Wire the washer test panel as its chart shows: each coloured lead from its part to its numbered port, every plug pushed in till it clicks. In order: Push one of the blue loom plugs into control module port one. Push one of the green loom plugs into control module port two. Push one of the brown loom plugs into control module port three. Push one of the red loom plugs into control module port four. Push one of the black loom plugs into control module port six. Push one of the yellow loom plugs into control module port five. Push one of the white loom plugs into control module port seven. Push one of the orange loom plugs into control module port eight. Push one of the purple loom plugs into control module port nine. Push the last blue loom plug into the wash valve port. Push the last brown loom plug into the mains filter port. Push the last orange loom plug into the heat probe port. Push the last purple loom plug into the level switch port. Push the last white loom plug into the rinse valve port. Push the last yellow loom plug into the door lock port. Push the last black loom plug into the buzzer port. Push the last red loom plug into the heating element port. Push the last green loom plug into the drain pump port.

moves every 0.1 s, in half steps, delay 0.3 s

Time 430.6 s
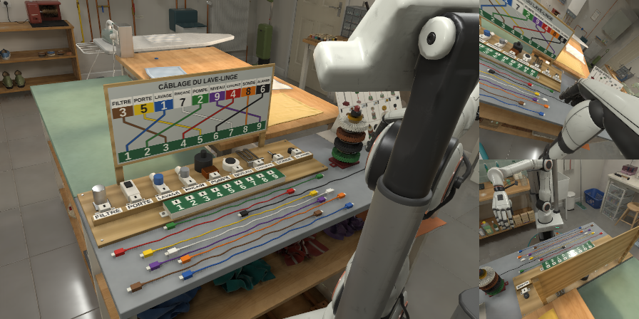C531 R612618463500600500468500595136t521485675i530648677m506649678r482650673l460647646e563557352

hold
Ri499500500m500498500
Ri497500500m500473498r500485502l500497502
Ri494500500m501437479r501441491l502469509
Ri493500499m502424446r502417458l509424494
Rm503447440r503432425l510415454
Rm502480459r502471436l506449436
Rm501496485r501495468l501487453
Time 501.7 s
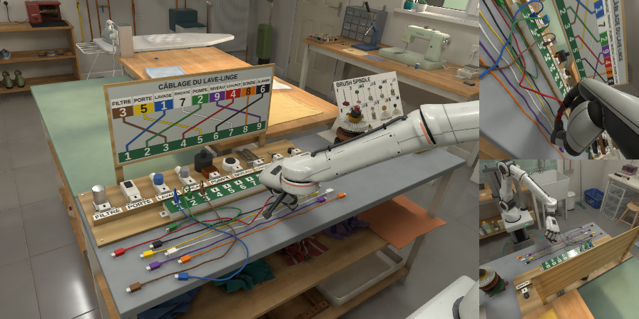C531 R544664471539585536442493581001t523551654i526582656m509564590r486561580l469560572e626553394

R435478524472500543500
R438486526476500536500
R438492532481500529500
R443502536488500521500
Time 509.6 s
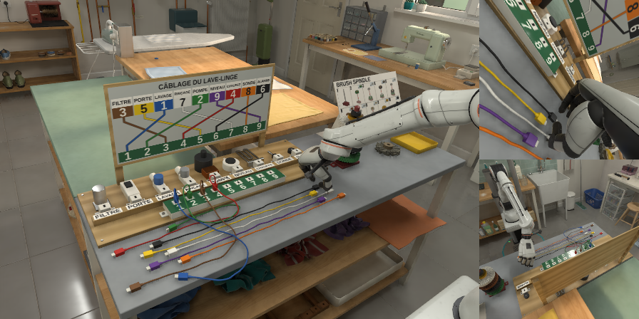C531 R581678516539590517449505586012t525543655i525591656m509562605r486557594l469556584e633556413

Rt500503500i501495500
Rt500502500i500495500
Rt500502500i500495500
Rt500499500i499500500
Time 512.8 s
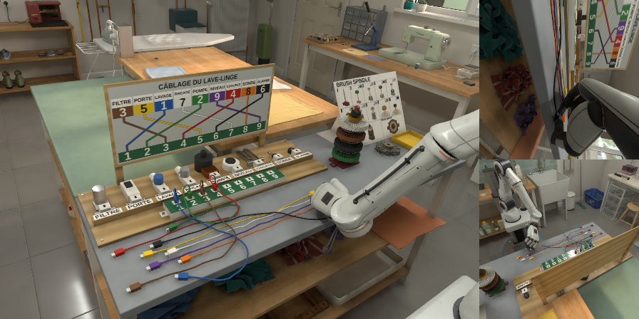C531 R592680481560560553438493578002t522550654i526582656m509564589r486561580l469560572e630552397

R500512497529504461500
R501510499518502473500
hold
R504506499
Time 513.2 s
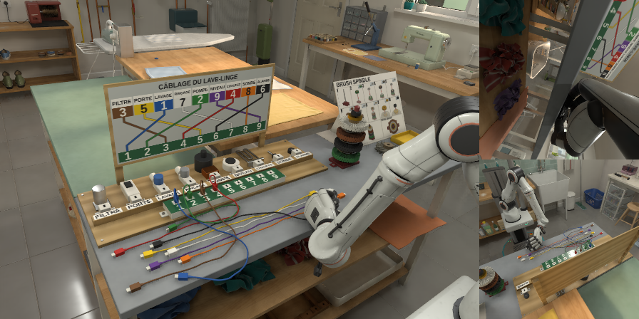C531 R592679481574527561438492578002t522550654i526582656m509564589r486561580l469560572e609563400

hold
R504504499500500497500t503508497i502492496
R506482500492500509500t504515493i503485492m500500502r500499502l501499501
R504456501483498520500t505523488i505477487r500499501
R494442503475496531500t504524487i504477486m500500501
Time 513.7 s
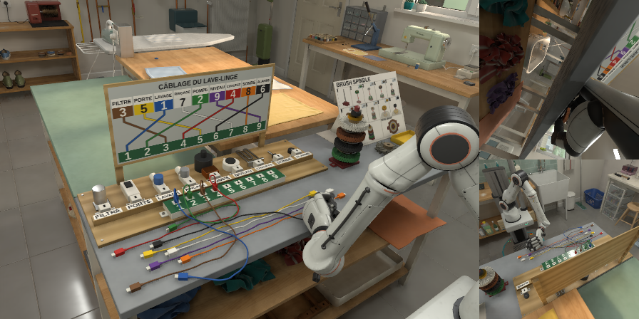C531 R592679481576519562438493578002t522550654i526582656m509564589r486561580l469560572e603569401

R479446505469498537500m500500499r500501499l500500499
R458452512468500544500i505477486
R435460518464500549500m500500498
R421464518462500550500
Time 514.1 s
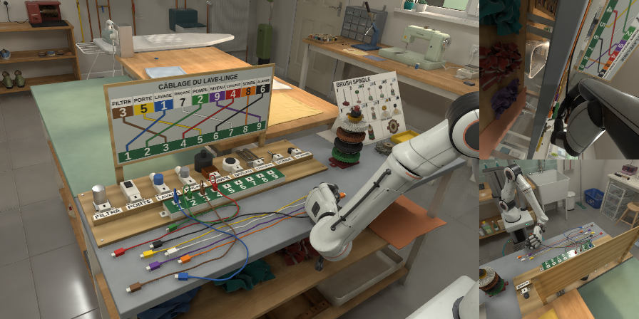C531 R591673481571536560438493578001t523550654i526581657m509564591r486560581l469559573e617558398

R418466518465500550500
R417468520465500550500
R417468520464500551500
R424470518467498549500
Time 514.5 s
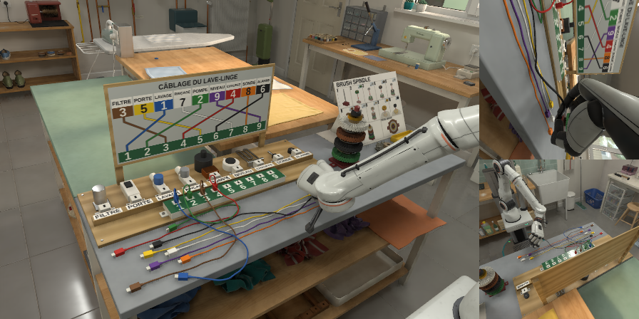C531 R576666483553572546440493580001t522550654i526581657m509564589r486561580l469559572e634550394

R431472517471498544500
R438476515472500540500
R445482513476500536500
R451486513478500531500
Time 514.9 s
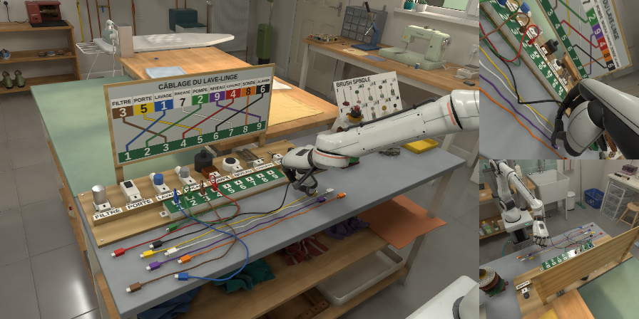C531 R556661486523594524443493582001t522550654i526581657m509564589r486561580l469559572e639549396

R454488513479500530500
R449490518482500527500
R442496525483500526500
R440504531488500519500
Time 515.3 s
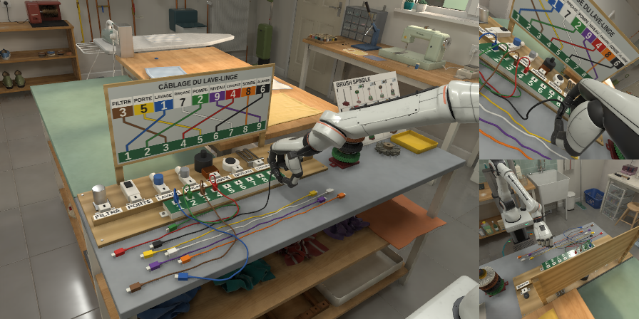C531 R543657488500600508445494583001t522550654i526581657m509564589r486561580l469559572e638550400

R443512536492500511500
R448520539
R451522539
R462518530
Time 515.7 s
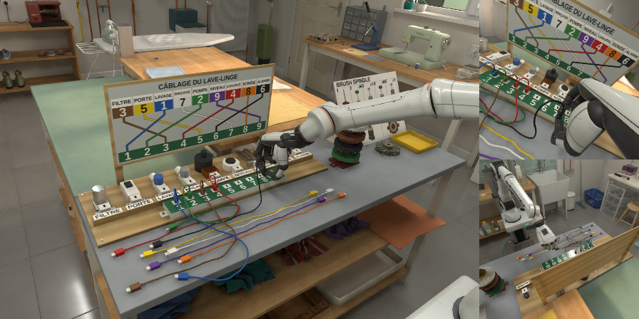C531 R528655493481598494446494584001t522550654i526581657m509564589r486561580l469559572e632554407

R485510513
hold
hold
hold
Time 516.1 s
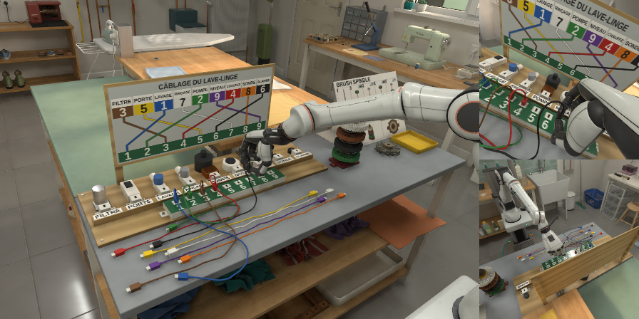C531 R517659502479597492446495584001t522550654i526581657m509564589r486561580l469559572e623561416

hold
R503502497
hold
hold
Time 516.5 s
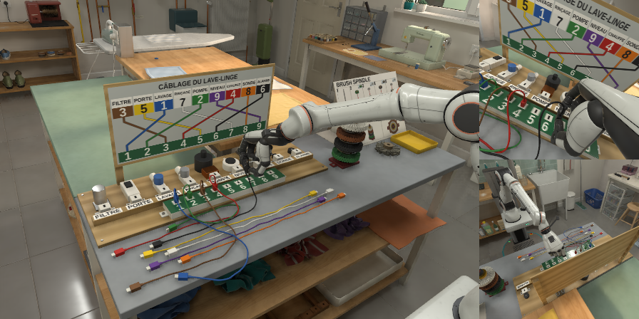C531 R517659502478597492446495584001t522550654i526581657m509564589r486561580l469559572e623561416

R503498500
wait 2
R490512504500502500500
R477526509500504500500
R473534507500506500500
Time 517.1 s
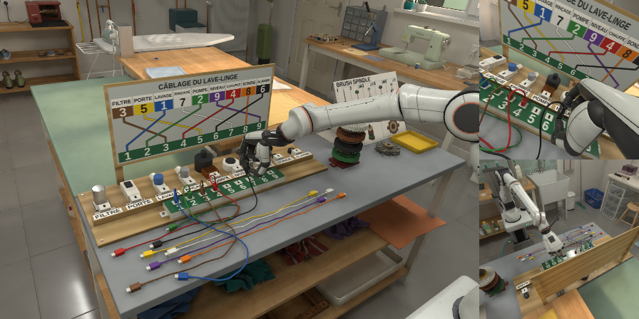C531 R517660502479597492446495584001t522550654i526581657m509564589r486561580l469559572e623561416

R476530507
R485524504503504500500
R494516503
R499508501
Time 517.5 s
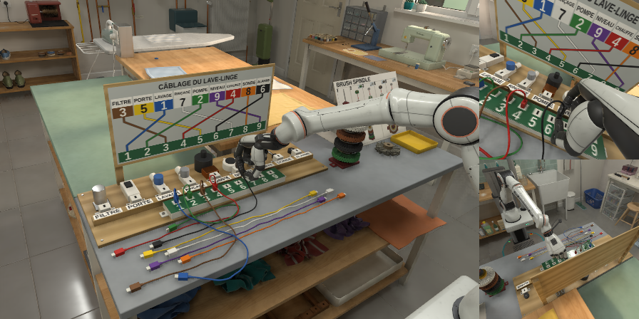C531 R513665504479597493449495586001t522550654i526581657m509564589r486561580l469559572e619564418

R501506504
R501508501
R503510500
R504514499
